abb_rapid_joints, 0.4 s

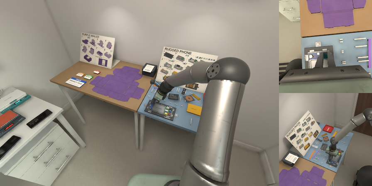R joints 19 42 28 102 8 31 -76, 593 96 42, 14 38 -92, 94 -34 0, 13. Torso joints 526. Base. Camera 14 156 691, 71 5 -70, 7 -100 0
MoveAbsJ [19.2,41.6,27.5,102.4,8.1,31.0,-76.1], vmax, fine, tool0;
g_MoveTo 13.1;
Set_torso [526.5];
Set_base [0.0,0.0,0.0];

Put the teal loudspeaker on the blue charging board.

MoveAbsJ [19.1,42.0,27.1,102.3,8.3,30.1,-75.3], vmax, fine, tool0;
g_MoveTo 6.7;
